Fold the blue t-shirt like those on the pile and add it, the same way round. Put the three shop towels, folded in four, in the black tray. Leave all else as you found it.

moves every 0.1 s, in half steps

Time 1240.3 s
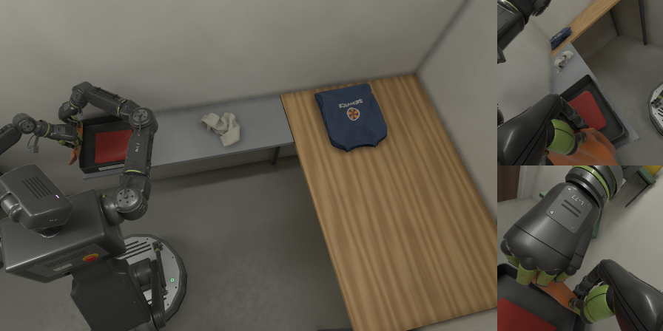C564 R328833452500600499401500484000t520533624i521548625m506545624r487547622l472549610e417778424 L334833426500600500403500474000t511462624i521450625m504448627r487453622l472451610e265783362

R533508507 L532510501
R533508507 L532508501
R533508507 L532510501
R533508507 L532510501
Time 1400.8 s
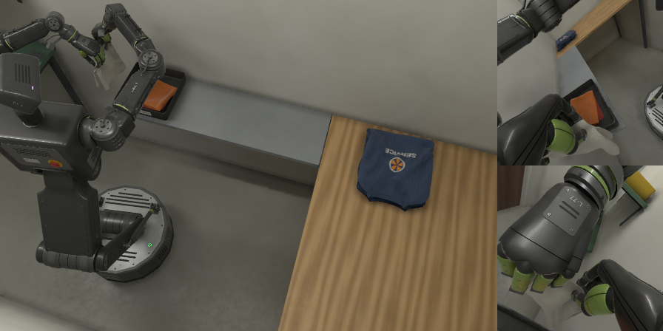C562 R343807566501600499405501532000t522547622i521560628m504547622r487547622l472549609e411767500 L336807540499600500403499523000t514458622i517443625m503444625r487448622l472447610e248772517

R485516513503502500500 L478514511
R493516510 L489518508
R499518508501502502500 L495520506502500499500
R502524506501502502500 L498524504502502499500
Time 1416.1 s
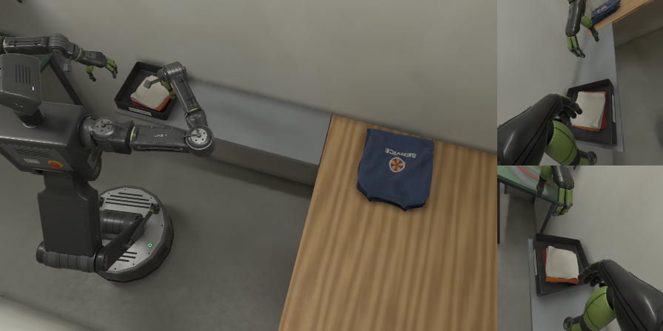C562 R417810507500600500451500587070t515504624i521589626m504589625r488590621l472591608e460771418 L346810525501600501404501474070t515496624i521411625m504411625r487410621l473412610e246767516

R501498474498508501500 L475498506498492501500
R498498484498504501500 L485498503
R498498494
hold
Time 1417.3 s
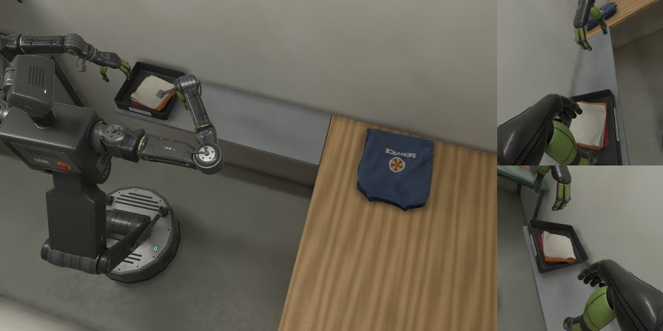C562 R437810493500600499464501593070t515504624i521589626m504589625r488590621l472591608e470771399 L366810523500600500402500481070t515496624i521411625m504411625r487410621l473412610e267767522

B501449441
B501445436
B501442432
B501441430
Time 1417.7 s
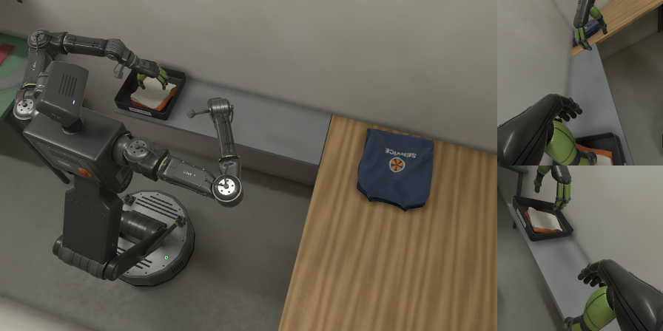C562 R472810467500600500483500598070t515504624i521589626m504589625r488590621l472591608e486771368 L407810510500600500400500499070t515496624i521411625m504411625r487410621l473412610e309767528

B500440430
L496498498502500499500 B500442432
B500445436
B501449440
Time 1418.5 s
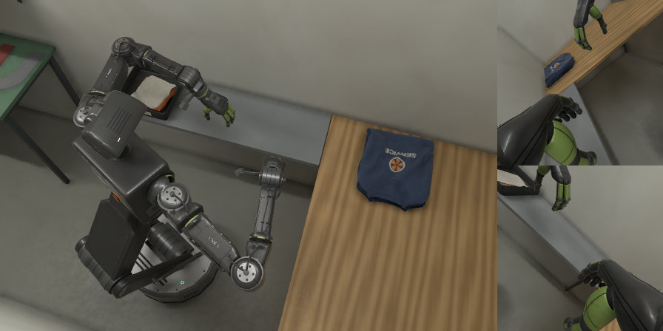C562 R519811404499600500517500599070t515504624i521589626m504589625r488590621l472591608e499771307 L473810466500600501406500534070t515496624i521411625m504411625r487410621l473412610e386767517

B501486484
B501494493
B506496494
L497498502 B514490486
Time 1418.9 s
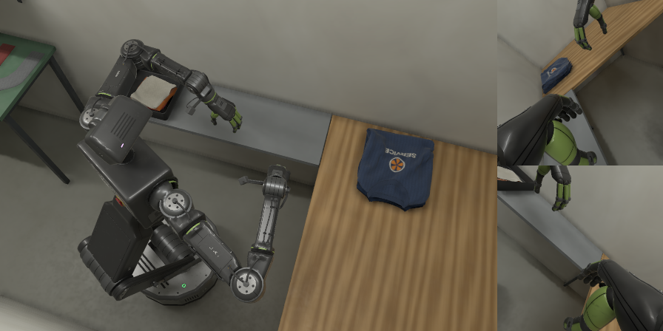C562 R521810398500600500520500598070t515504624i521589626m504589625r488590621l472591608e500771302 L478810461500600500407500537070t515496624i521411625m504411625r487410621l473412610e393767515

B523482476
B531475467
B538469459
B543464452
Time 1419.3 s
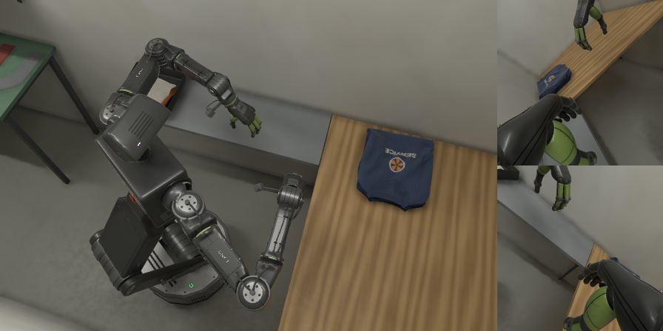C562 R538810387500600500530500596070t515504624i521589626m504589625r488590621l472591608e506771294 L500810455501600500411501545070t515496624i521411625m504411625r487410621l473412610e422767516

B547460448
B550458446
B551458445
B550459445
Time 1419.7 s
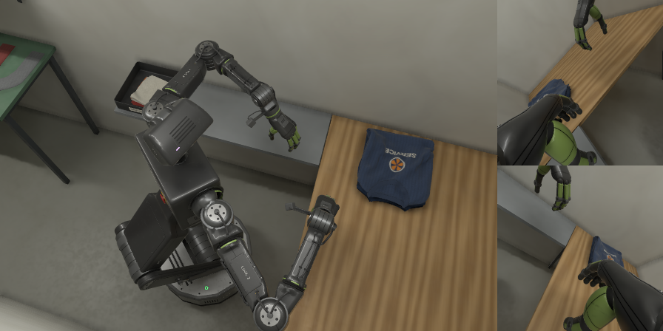C562 R563810366500600500545500590070t515504624i521589626m504589625r488590621l472591608e516771279 L537810439500600500419500559070t515496624i521411625m504411625r487410621l473412610e469767512

B547461448
B543464453
B537469459
B531475466
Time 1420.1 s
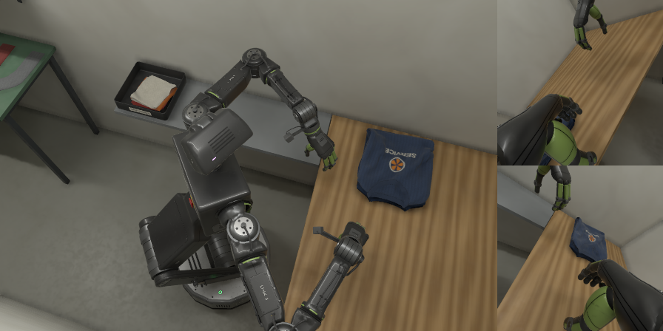C562 R582811344499600500557500582070t515504624i521589626m504589625r488590621l472591608e523771264 L567811419500600500429500570070t515496624i521411625m504411625r487410621l473412610e509767502

B523481475
B514489485
B505496494
hold
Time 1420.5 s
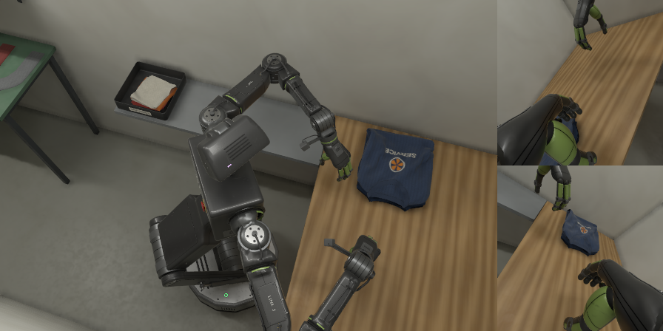C562 R588811335499600500561500579070t515504624i521589626m504589625r488590621l472591608e525771259 L577810411500600500432500574070t515496624i521411625m504411625r487410621l473412610e523767497

hold
hold
hold
hold
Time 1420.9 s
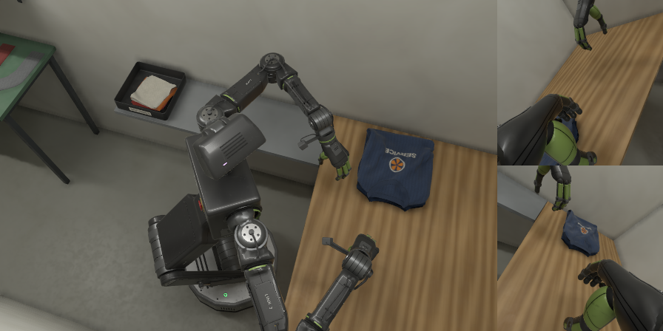C562 R587810336500600500561500579070t515504624i521589626m504589625r488590621l472591608e525771259 L576810412501600500432500574070t515496624i521411625m504411625r487410621l473412610e524767497

hold
hold
hold
Lt507497501i500496500m500499500
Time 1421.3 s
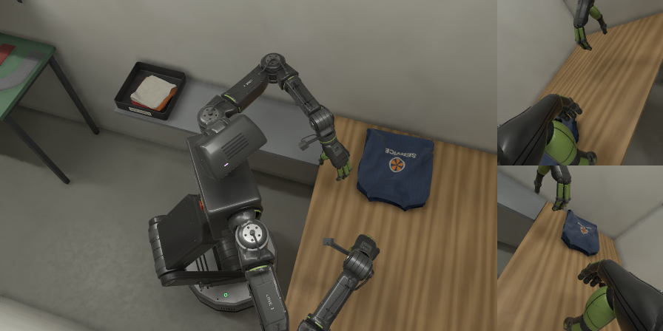C562 R587810335500600500561500579070t515504624i521589626m504589625r488590621l472591608e525771259 L576810412500600500432500574070t515496624i521411625m504411625r487410621l473412610e524767497

Lt532480499i501481496m500490500r500495500l499495498
Lt552454486i503465488m500471499r499482498l496489496
Lt547433467i505457477m500450487r497461488l491476487
Lt514427455i504473482m501452478r496456480l489472482
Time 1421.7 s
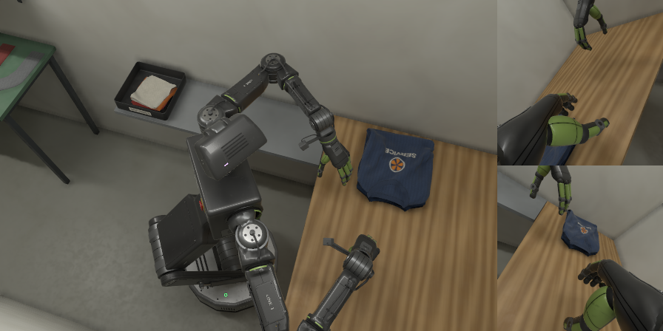C562 R588810335500600500561500579070t515504624i521589626m504589625r488590621l472591608e525771259 L576810412500600500432500574061t570452611i524374613m504377623r486388618l469401605e524767497

Lt486444462i502487489m501475485r497469480l491477481
Lt484472481i501494494m500490491r498487489l496489489
R498498501 Lt492491493i501494494m500495494r499495494l499496495
Lt494497499l500500499
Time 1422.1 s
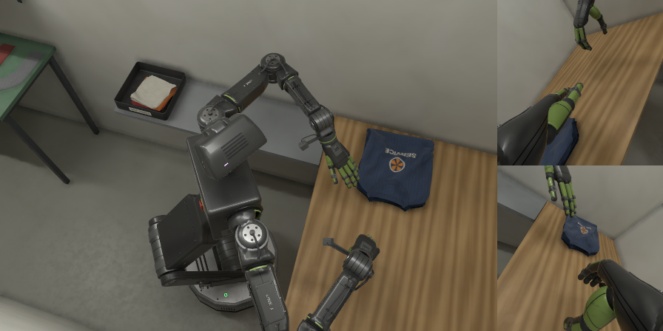C562 R588810335500600500561500579070t515504624i521589626m504589625r488590621l472591608e525771259 L576810412500600500432500574030t560398574i527358599m504349605r483357599l461381590e524767497

L502498503500498500500t495498500m500497497l499497497
L510500510499494498500r500499500l499496495
L517500517498488497500i500500499l499496495
L520500525497484495500
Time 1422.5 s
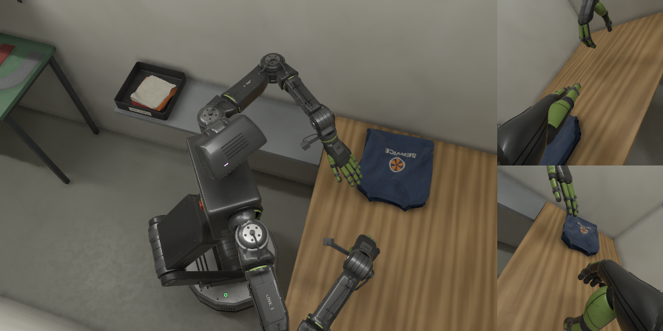C562 R588811335500600500561500579070t515504624i521589626m504589625r488590621l472591608e525771259 L579811413501600499429501570030t556396574i527357597m504346602r482355597l461379588e523767498

L524500530497480492500
L528502532497478492500
L529502534497478492500
L530502535497478492500
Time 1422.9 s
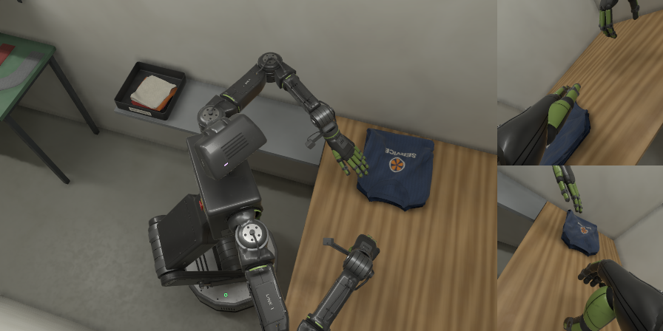C562 R588810335500600500561500579070t515504624i521589626m504589625r488590621l472591608e525771259 L585811420507600498419507558030t555396574i527357597m504346602r482355598l461379588e521769500

L530504535496478491500
L530506532496478491500
L530506532495476493500
L529506534495476493500
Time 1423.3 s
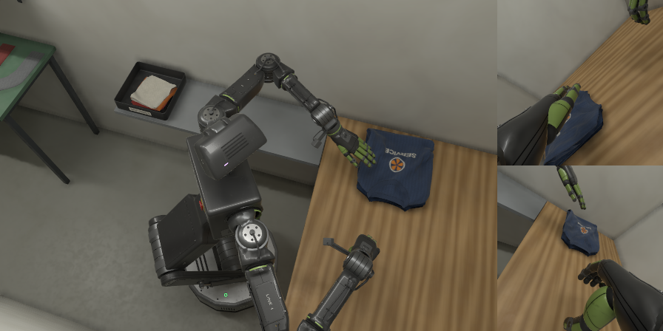C562 R588810335500600500561500579070t515504624i521589626m504589625r488590621l472591608e525771259 L592813427512599496411513543030t555396574i527357597m504346602r482355598l461379588e519771501

L529508534497478492500e496506505
L529508534497478492500
L529508534497478492500
L528510532497478492500
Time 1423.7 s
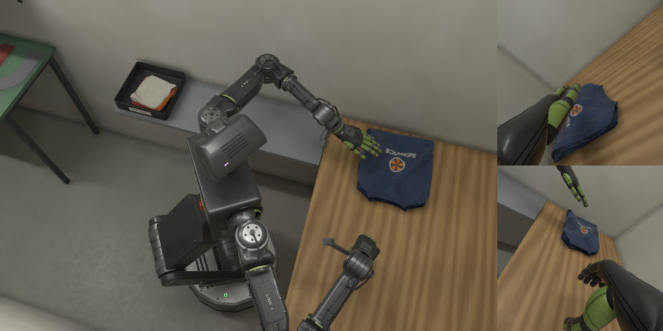C562 R588810335500600500561500579070t515504624i521589626m504589625r488590621l472591608e525771259 L599815434518598496406518527030t555396574i527357597m504346602r482355598l461379588e518773502

L529510531497478492500
L529510531497478492500
L528512529499480491500
L529516531501482492500
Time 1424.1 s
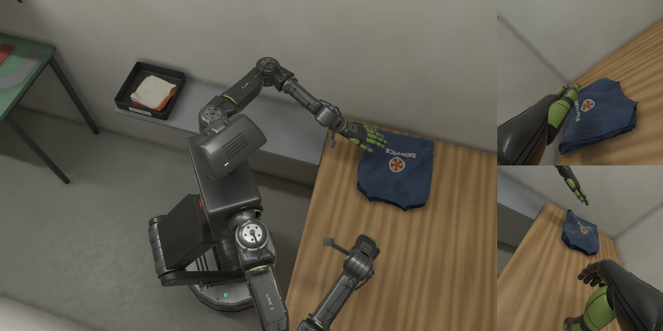C562 R588810335500600500561500579070t515504624i521589626m504589625r488590621l472591608e525771259 L607818441524597497404524511030t555396574i527357597m504346602r482355598l461379588e519777501

L528520532503482493500
L528522532501482494500
L528524529500482493500e507514493
L528528529501482492500
